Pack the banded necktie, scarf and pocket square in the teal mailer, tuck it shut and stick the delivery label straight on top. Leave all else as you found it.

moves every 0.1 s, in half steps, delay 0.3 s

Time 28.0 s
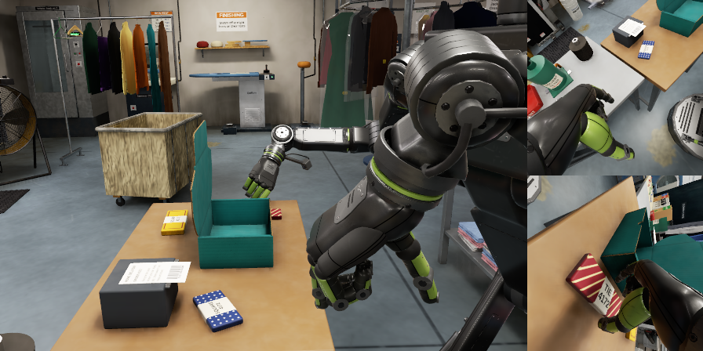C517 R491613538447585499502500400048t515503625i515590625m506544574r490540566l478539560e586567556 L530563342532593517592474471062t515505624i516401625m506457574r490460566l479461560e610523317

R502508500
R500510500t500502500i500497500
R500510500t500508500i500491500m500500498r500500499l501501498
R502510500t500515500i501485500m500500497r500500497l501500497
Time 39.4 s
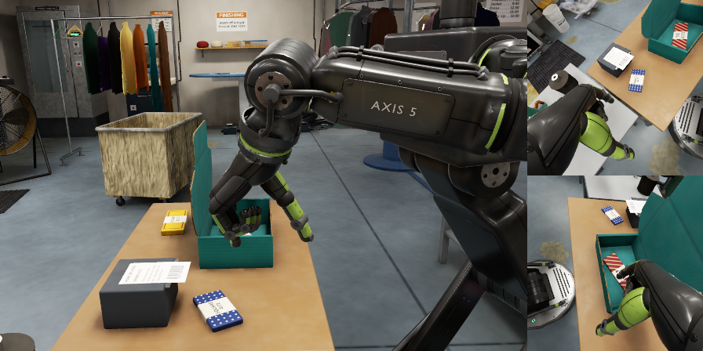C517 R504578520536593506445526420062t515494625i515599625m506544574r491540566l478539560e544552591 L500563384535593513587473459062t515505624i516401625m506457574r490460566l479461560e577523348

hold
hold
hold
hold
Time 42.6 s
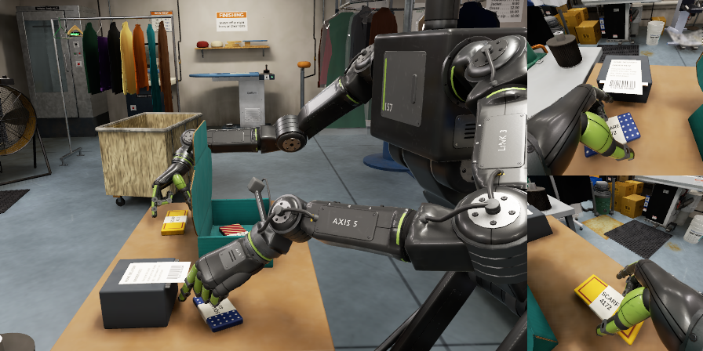C517 R436610526525585454412500452062t515494625i515599625m506544574r491540566l478539560e519564565 L477609422475585546588500547062t515505624i515400625m506457574r490460566l479461560e572557366

R502498498
hold
R503498497
Li500499500
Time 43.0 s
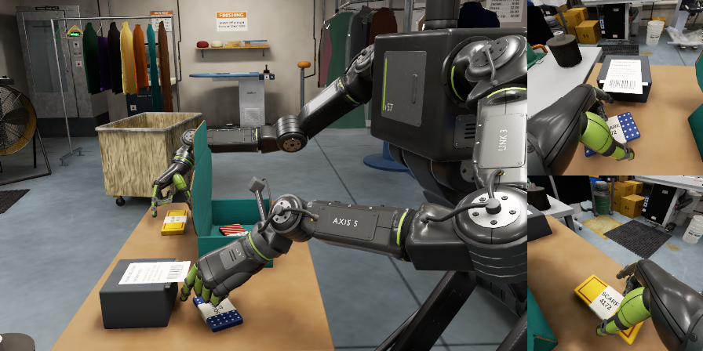C517 R436610526525585454412500452062t515494625i515599625m506544574r491540566l478539560e519564565 L477609422475585546588500547061t515505624i515401625m506457574r490460566l479461560e572557366

hold
hold
R504498499
R505502497500498500500
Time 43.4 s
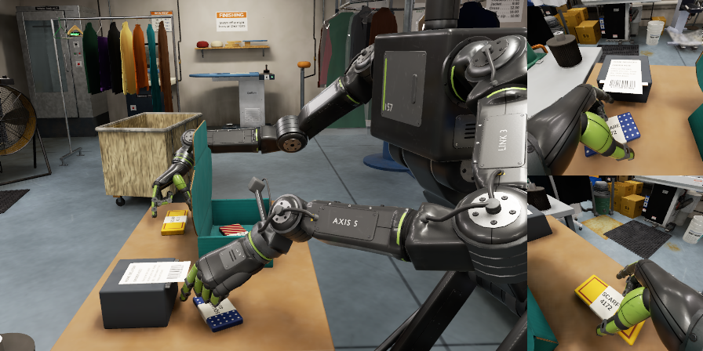C517 R436610525525585454412500452062t515494625i515599625m506544574r491540566l478539560e519564565 L477609422475585546588500547062t515505624i515400625m506457574r490460566l479461560e572557366

R505506495
R504506491
R504508493500498500500
R503508495
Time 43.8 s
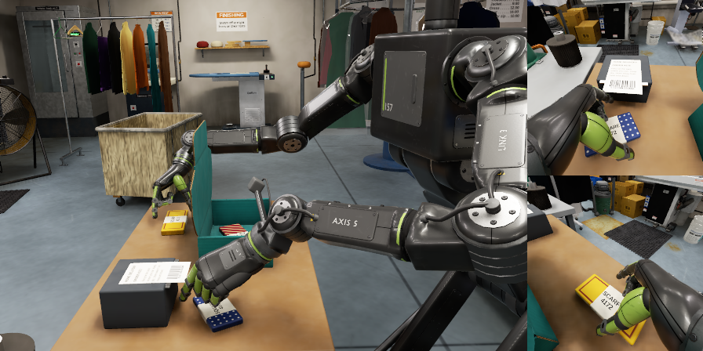C517 R437611525526585454413500451062t515494625i515599625m506544574r491540566l478539560e519564565 L477608422475585546588500547062t515505624i515400625m506457574r490460566l479461560e572557366

R503508497
R504508499
R502508498
R502510498t500507500i500495500
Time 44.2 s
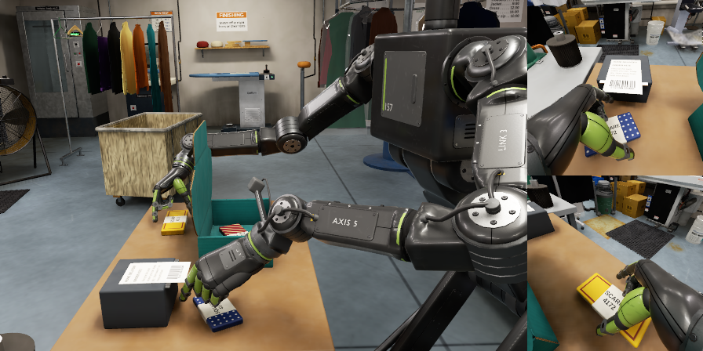C517 R437613524526585454413500451062t515494625i515599625m506544574r491540566l478539560e519565563 L477609422475585546588500547062t515505624i515400625m506457574r490460566l479461560e572557366

R502508500t500510500
R502508500i500495500
R502508500t500503500i500495500
R502510500i500498500
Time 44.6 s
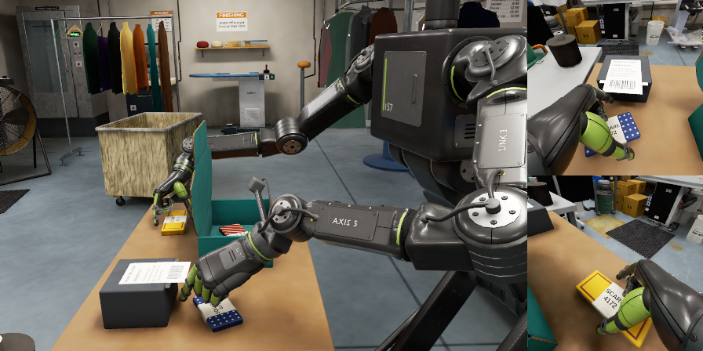C517 R437616524526585454413500451054t515500625i515595625m506544574r491540566l478539560e519565562 L477609422475585546588500547062t515505624i515400625m506457574r490460566l479461560e572557366

R502496498t500506500i500492500m500500499r500500498l501500499
R504496499t499514500i501487501m500500497r500500497l501500497
Rt500518499i501483500
Rt500516499i501485499m500500497r499500497l501500497
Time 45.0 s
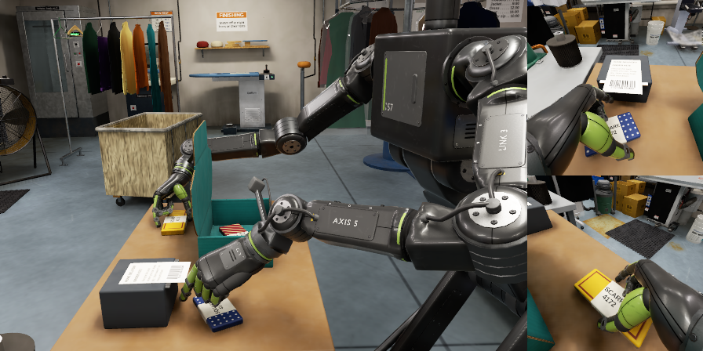C517 R437616524527585454413501451048t516504625i515590625m506544574r491540566l479539560e518565562 L477608422475585546588500547062t515505624i515400625m506457574r490460566l479461560e572557366

Rt500516498i501484498m500500497r499500497l501500497
Ri501484498m500500497r500500497
Rt499494500i499506500m500500505r500501503l500500503
R502494500t499492500i499508500l500501504
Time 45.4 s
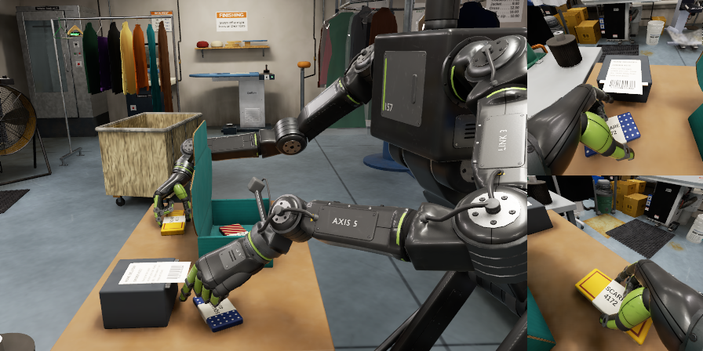C517 R437616524526585454413500451038t516510625i515583626m506544570r490540562l479539556e519565562 L477609422475585546588500547062t515505624i515400625m506457574r490460566l479461560e572557366

R502492500t499501500i500498500m500500505r500500504l500500504
Rt500512499i501487499m500500499r500500501l500500501
Rt501521498i502479498m500500497r500500497l500500497
Rt500501500i500499500m500500501r500500501l500500501
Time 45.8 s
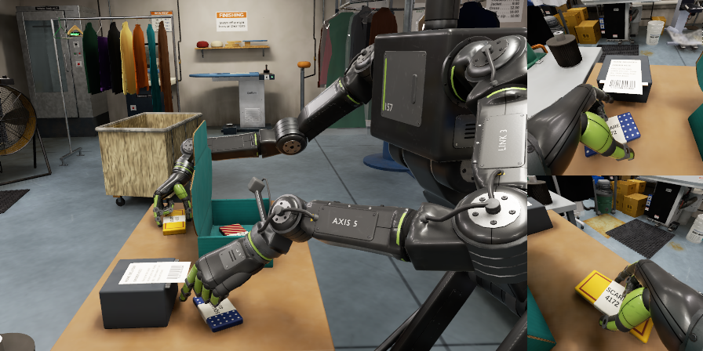C517 R437616524526585454413500451045t515505625i515588626m506543574r490541565l479539559e519565562 L477609422475585546588500547062t515505624i515400625m506457574r490460566l479461560e572557366

Rt501507500i500493500m500500501r499500500l501500500
Rt502514499i501486499m500500497r500500498l500501499
Rt501518498i501482498m500500497r500500497l501500497
Rt501519498i501482498m500500497r500500497l501500497
Ri501481498m500500497r500500497l501500498
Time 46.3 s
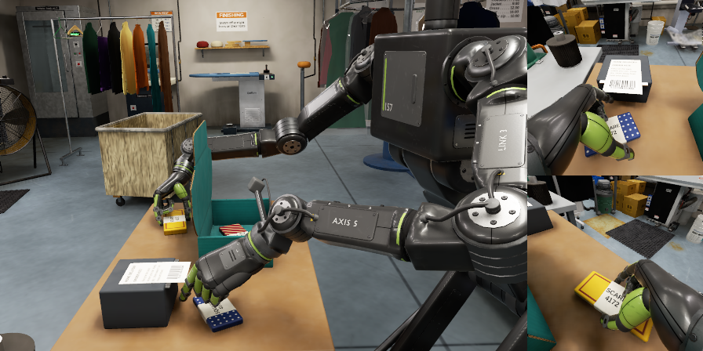C517 R437616524526585454413500451039t515510624i515583625m506543574r490540565l479539559e519565562 L477609422475585546588500547062t515505624i515400625m506457574r490460566l479461560e572557366

Rl500500498
Rm500500497r500500497l500500498
R502494498i502482498m500500497l500500498
R503480503m500500497r500501497l500501498
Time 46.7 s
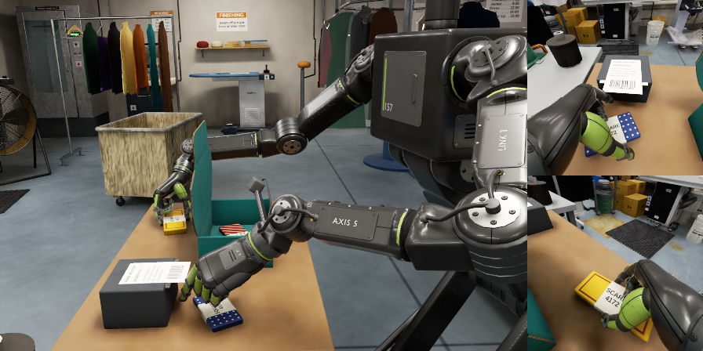C517 R437616524526585454413500451037t514511624i514582625m506544569r490540561l479540555e519565562 L477609422475585546588500547062t515505624i515400625m506457574r490460566l479461560e572557366

R507466514500502498500
R521464545501504494500m500501498l500501499
R539472576502506490500
R562484591505508487500m500501498r499501499l500501499
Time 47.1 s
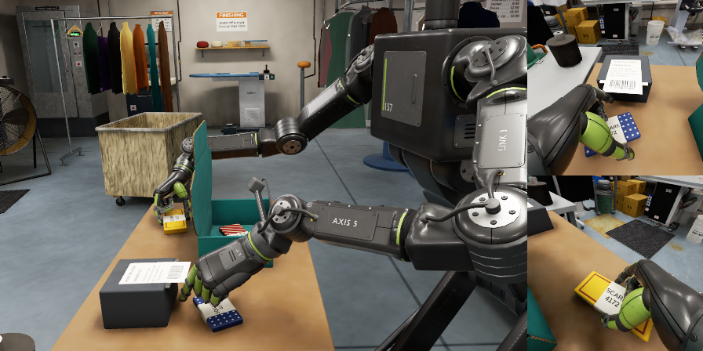C517 R437614524526585454413500451037t514511624i515582625m506544565r490541558l479540553e520565564 L477609422475585546588500547062t515505624i515400625m506457574r490460566l479461560e572557366

R582494587505508487500
R599488572505506487500
R608476552506506489500
R614464531506506491500
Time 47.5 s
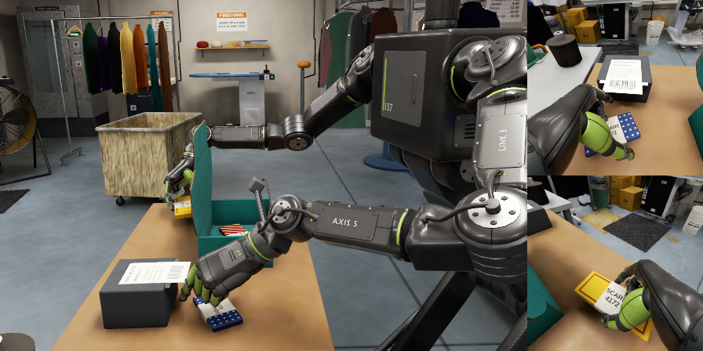C517 R447609540530584455411509456038t514511624i515582625m506545563r490542557l478541551e531565579 L477608422475585546588500547062t515505624i515400625m506457574r490460566l479461560e572557366

R616454513506504493500
R605440486505502495500
R591430456503502495500
R569430427502502498500e533470526
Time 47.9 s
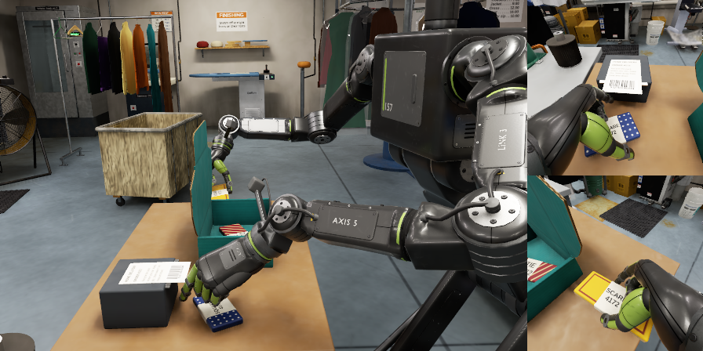C517 R470604551534584457409516461038t514511624i515582625m506545563r490542556l478542551e553561596 L477608422475585546588500547062t515505624i515400625m506457574r490460566l479461560e572557366

R546434408502500502500
R527444393499500506500
R513458384496500507500
R501474380494498509500e447538462
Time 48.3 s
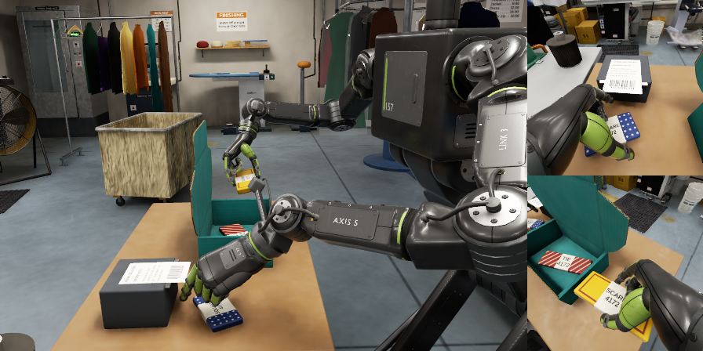C517 R487590541534585459409519464038t514511624i515582625m506545563r490542556l478542551e561554602 L477608422475585546588500547062t515505624i515400625m506457574r490460566l479461560e572557366

R493492380492498510500e445558441
R487510381491498512500e450566428
R484522384491498512500e459566422
R484532401491498512500
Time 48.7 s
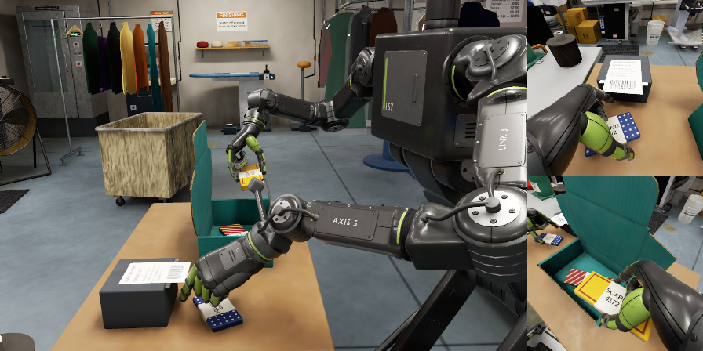C517 R489583516529585457408512462038t514511624i515582625m506545563r490542556l478542551e550561594 L477609422475585546588500547062t515505624i515400625m506457574r490460566l479461560e572557366

R486538421494498511500
R492536453496498507500
R495532476
R497518493
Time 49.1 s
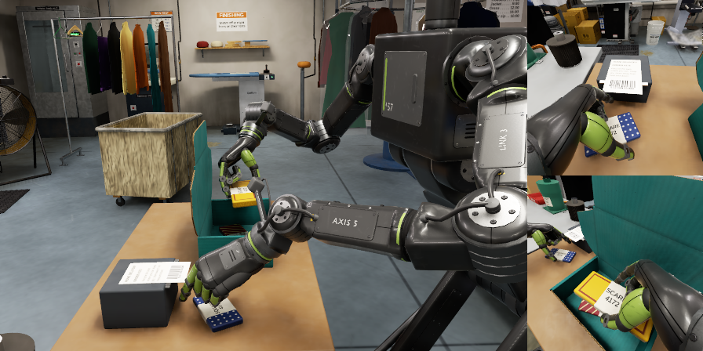C517 R486588493523585453409502460038t514511624i515582625m506545563r490542556l478542551e544573579 L477609422475585546588500547062t515505624i515400625m506457574r490460566l479461560e572557366

hold
hold
hold
hold
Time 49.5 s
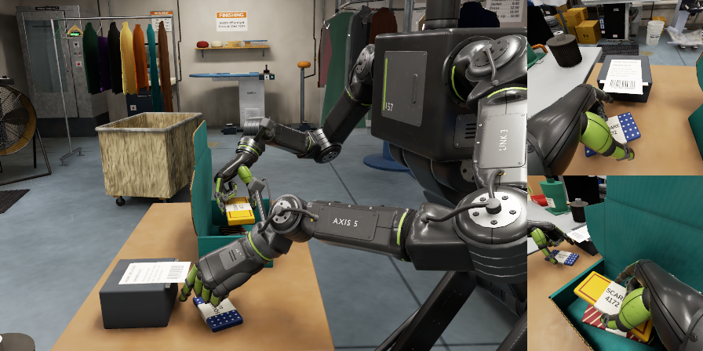C517 R484594487522585452409500459038t514511624i515582625m506545563r490542556l478542551e544576576 L477608422475585546588500547062t515505624i515400625m506457574r490460566l479461560e572557366

hold
R502498502
hold
R502498502t503519498r500501499
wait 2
R502502500500506500500
R500510498500512500500
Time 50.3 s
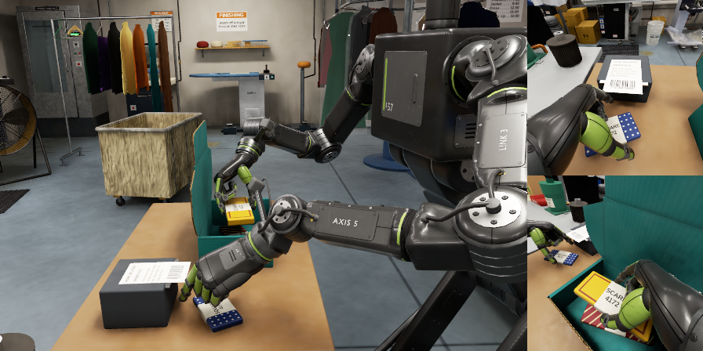C517 R484594488521585452409500459038t515511624i515582625m506545563r490543556l478542551e545576577 L477609422475585546588500547062t515505624i515400625m506457574r490460566l479461560e572557366

R497526495500518500500
R495540493498520502500
R495546493
R497546495500504500500
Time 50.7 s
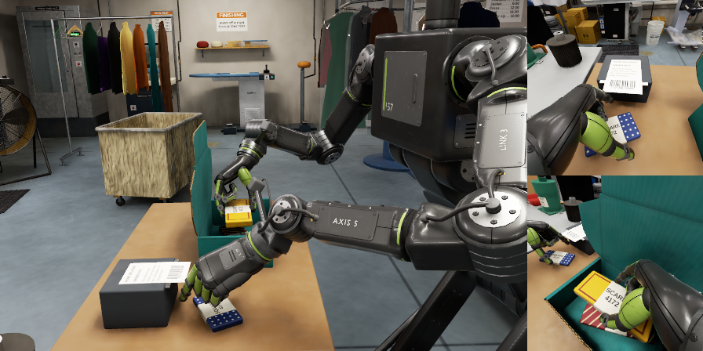C517 R484597487518585451406500467038t515511624i515582625m506545563r490543556l478542551e547578575 L477609422475585546588500547062t515505624i515400625m506457574r490460566l479461560e572557366

R498542500
R500536500
R500528500t501519498
R502522500t500514499i501486499
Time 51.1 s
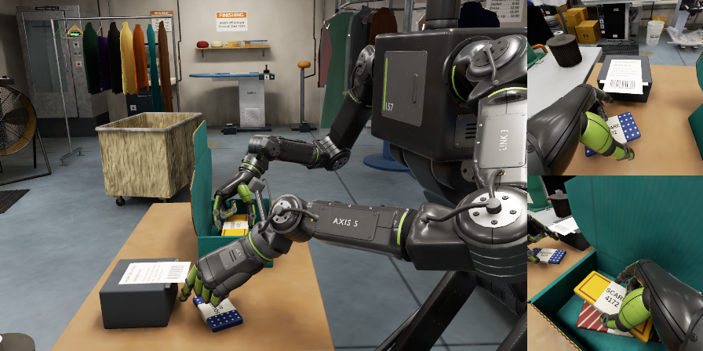C517 R483606486515585449404500472038t515511624i515582625m506545563r490543556l478542551e551581573 L477609422475585546588500547062t515505624i515400625m506457574r490460566l479461560e572557366

R502512502t500505500i500495500
Rt500499500i500501500
Rt500497500i500503500
Rt499495500i500505500
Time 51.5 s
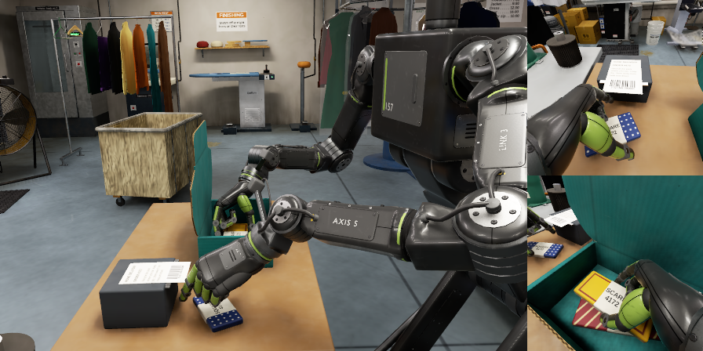C517 R482612486514585449404499472038t516510624i515583625m506545563r490543556l478542551e553582572 L477608422475585546588500547062t515505624i515400625m506457574r490460566l479461560e572557366

Rt498492500i500508500m500499505r500500503l501498502
Rt497491500i500506500m500499506r500499504l501498505
Rt497492500m500500506r500498507l500499504
R504498501t497494499m500500506r500499504l500499503
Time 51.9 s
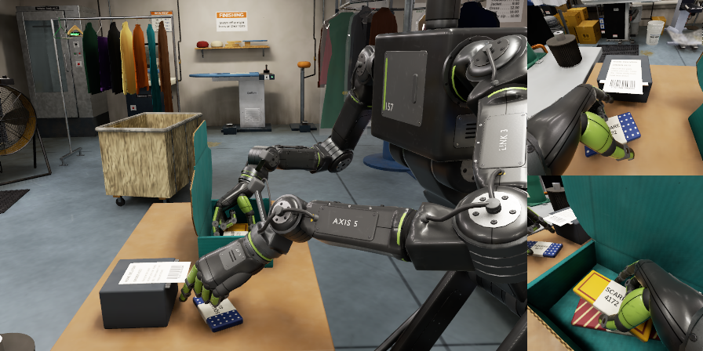C517 R482612486515585449404500472044t517507625i515588626m506544564r490543556l478541551e553582572 L477609422475585546588500547062t515505624i515400625m506457574r490460566l479461560e572557366

R504486501t497496499m500500505r500501503l500500502
R503468503502498500500t497498499m500500504r500500502
R503440513506492501500t500502500r500500502l501500502
R509418524510484502500t501496501i500507500m500500501
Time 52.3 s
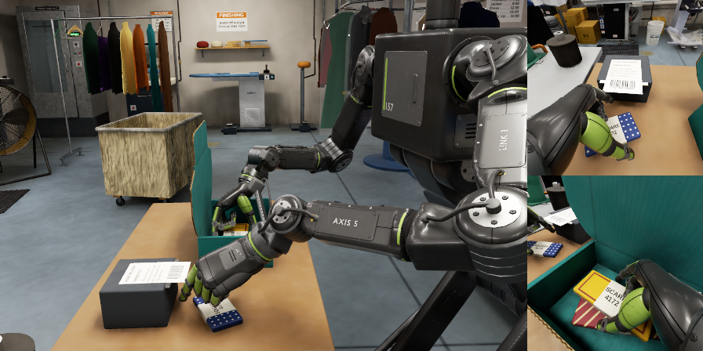C517 R483611486515585449404500472054t514499624i515591625m506544572r490541562l478539556e552582572 L477609422475585546588500547062t515505624i515400625m506457574r490460566l479461560e572557366

R514406540516474501500i500508500r500500502l500500502
R517404553520464500500t501496500l500500502
R519414563525458499500r500499501
R522428568527456500500r500499501
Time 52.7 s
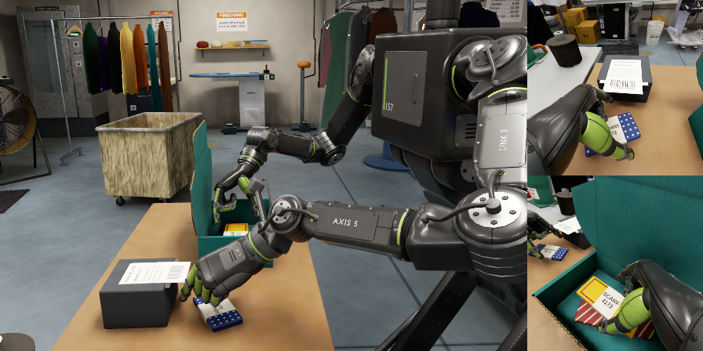C517 R484596492519589458408501461061t514495625i515598626m506544574r490541565l479539558e545575578 L477609422475585546588500547062t515505624i515400625m506457574r490460566l479461560e572557366

R525444575527454500500
R526458579525456497500
R525474575522464492500
R522486568517472487500
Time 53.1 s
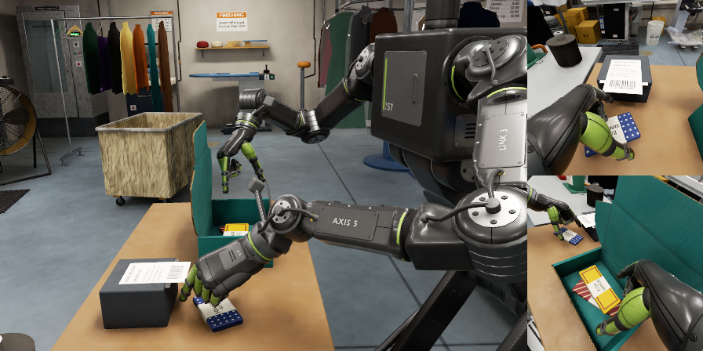C517 R488581507528594483424511436062t515494624i515600625m506544574r490540566l478539560e536559589 L477609422475585546588500547062t515505624i515400625m506457574r490460566l479461560e572557366

R518494549512480490500
R512494531509486496500
R507496514506492499500
hold
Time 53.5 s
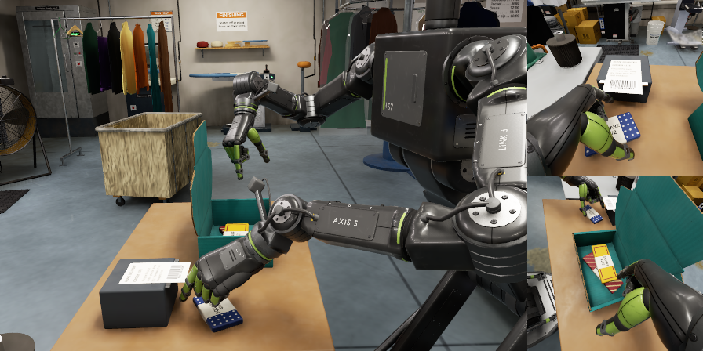C517 R493577522536593502441524423062t515494624i515600625m506544574r490540566l478539560e536550595 L477609422475585546588500547062t515505624i515400625m506457574r490460566l479461560e572557366

hold
hold
R502498500
L502498498
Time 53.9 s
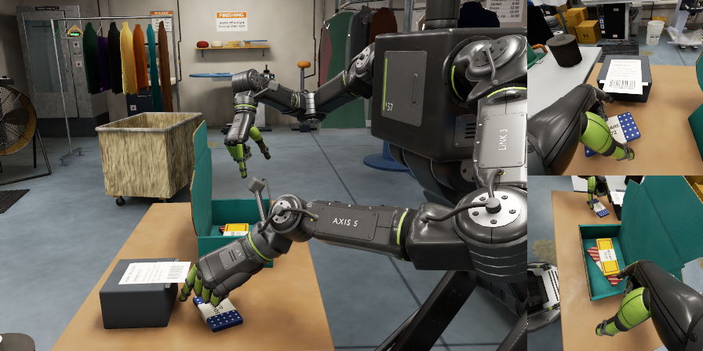C517 R493577524536593506444526422062t515494624i515600625m506544574r490540566l478539560e536549595 L477609422475585546588500547062t515505624i515400625m506457574r490460566l479461560e572557366

L507498487
L511498476500502500500
L512498474
L511498476
L507498485
hold
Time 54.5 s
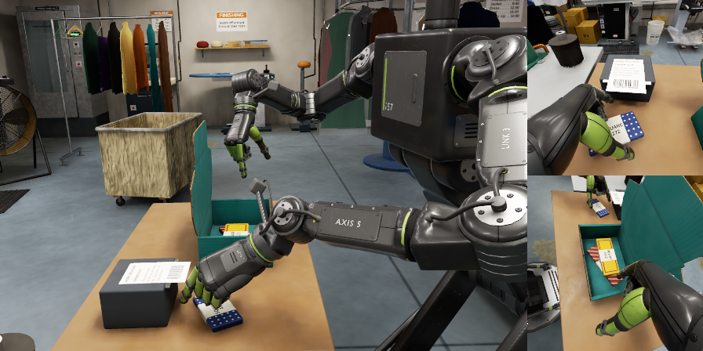C517 R493577524536593506444526422062t515494624i515600625m506544574r490540566l478539560e536549595 L478608419475585546588500547062t515505624i515400625m506457574r490460566l479461560e574555364

hold
hold
L502502500
L502508500
L504510501
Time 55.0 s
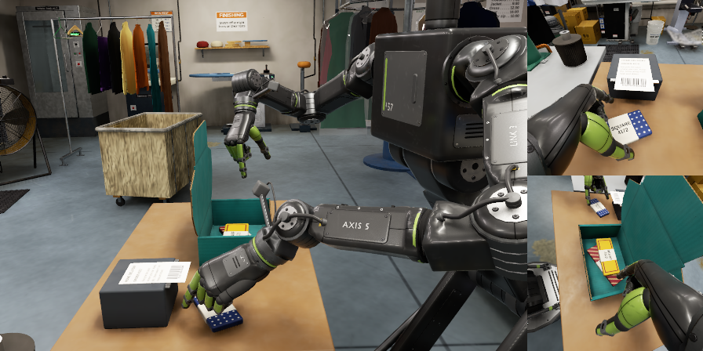C517 R493577524536593506444526422062t515494624i515600625m506544574r490540566l478539560e536549595 L479609417475585547589500547062t515505624i515400625m506457574r490460566l479461560e576554363

L504510501
L502510500
L502510500500498500500
L502508498
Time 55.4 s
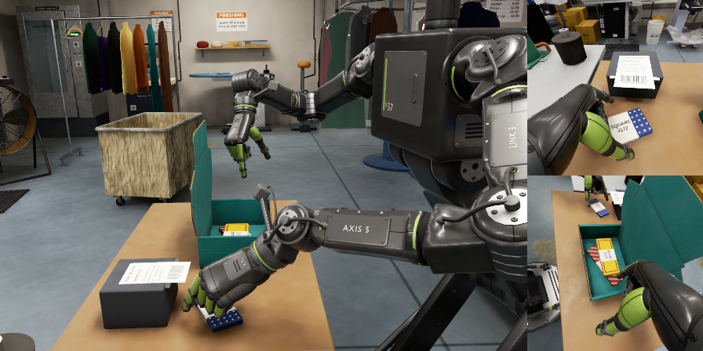C517 R493577524536593506444526422062t515494624i515600625m506544574r490540566l478539560e536549595 L480611417475585546589500547062t515505624i515400625m506457574r490460566l479461560e576555364

L504508499
L502510500
L502510500
L502508498
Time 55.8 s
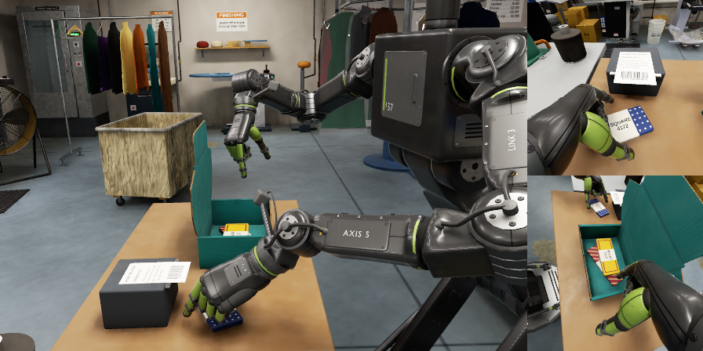C517 R493577524536593506444526422062t515494624i515600625m506544574r490540566l478539560e536549595 L480613417475585546588500547062t515505624i515400625m506457574r490460566l479461560e576557364

L502508498t500491500i500508500
L502508500t500497501i500502501
L502508500t500499500i500499500
L502498500t499496500i500502499
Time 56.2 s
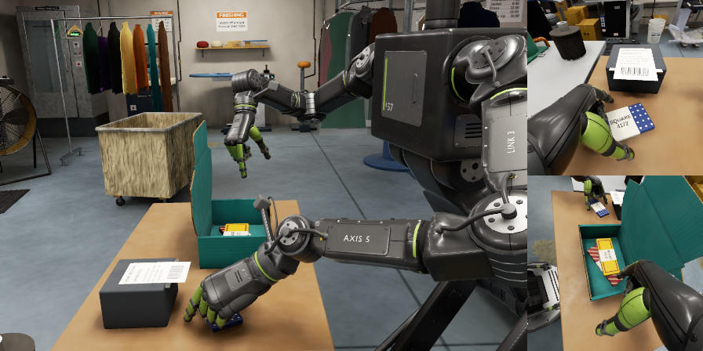C517 R493577524536593506444526422062t515494624i515600625m506544574r490540566l478539560e536549595 L480616417475585546588500547059t515504624i515402626m506457574r490460566l479461560e576558365

Lt498497499i500508499
Lt498497500i500507499
Lt499496500
Lt500495500i500503500
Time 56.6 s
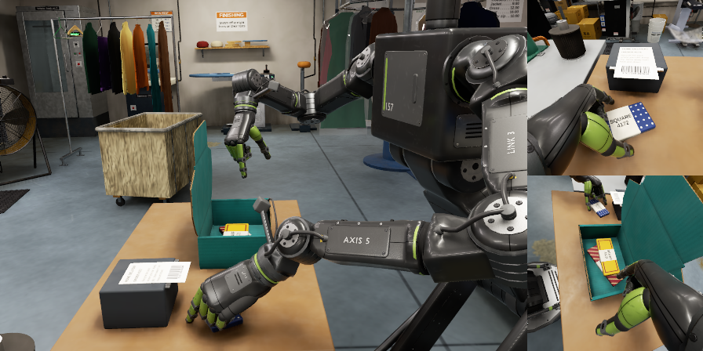C517 R493577524536593506444526422062t515494624i515600625m506544574r490540566l478539560e536549595 L480616417475585546588500547052t516499625i515407626m506457574r490460566l479461560e576558365

Lt500488500i500509500m500500497r500500498l500500498
Lt500482500i501516500r500500497l501500497
L500496498t500482499i501516499m500500497
Lt500483498i501515498m500500497r500500497l501499497
L502496500t500484498i501515498m500500497r500500497
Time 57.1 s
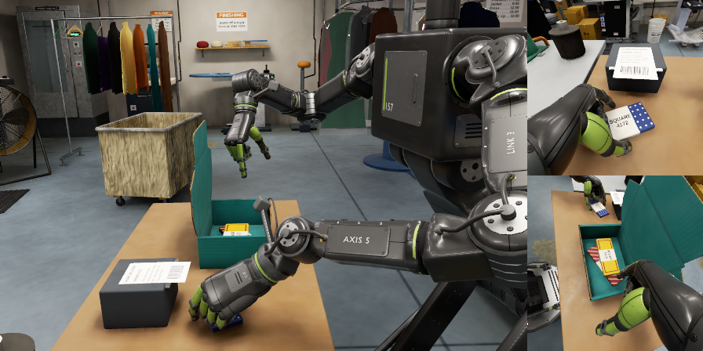C517 R493577524536593506444526422062t515494624i515600625m506544574r490540566l478539560e536549595 L480616417475585546588500547037t516490625i515418625m506457572r490460564l479461558e576558365

L502496500t501483498i502518498m500500497l500500498
Lm500500497r500500497l500500498
Li501518498m500500497l500500498
Lt501482497m500500497r500499497l500499498
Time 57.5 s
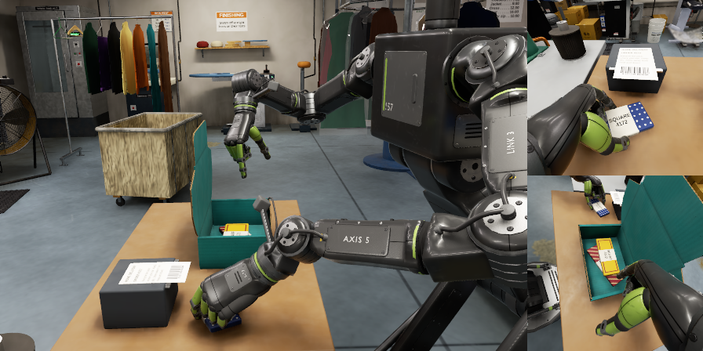C517 R493577524536593506444526422062t515494624i515600625m506544574r490540566l478539560e536549595 L480615417475585546588500547034t515487625i515419625m506457569r490460561l479460555e576558365

hold
L502492500m500499497r500499498l500499498
L503476503
L506456509500504500500
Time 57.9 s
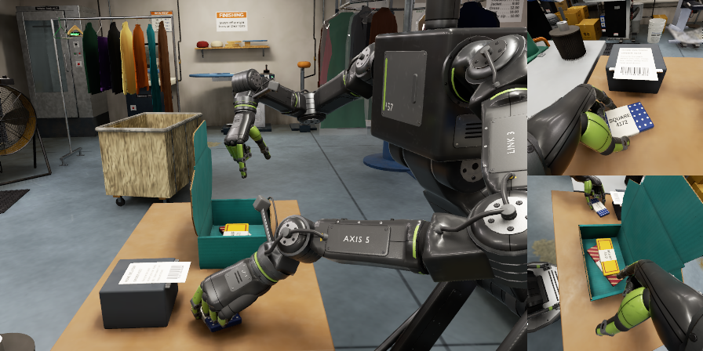C517 R493577524536593506444526422062t515494624i515600625m506544574r490540566l478539560e536549595 L480615417475585546588500547034t516487625i515420626m506457566r490459558l478460553e576558365

L517438534502512500500m500499499r499499499l500499499
L526430559502518500500
L530428580504520501500
L529430592504520501500e468488505
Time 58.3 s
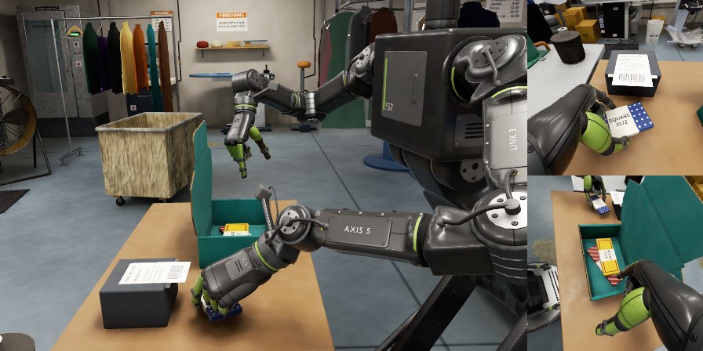C517 R493577524536593506444526422062t515494624i515600625m506544574r490540566l478539560e536549595 L480609419476585547589500545034t516487624i515419626m506456563r490459557l478459551e576556364

L524444605502522500500
L515460614500522500500
L504470617500520500500
L493474619500518500500e425516566
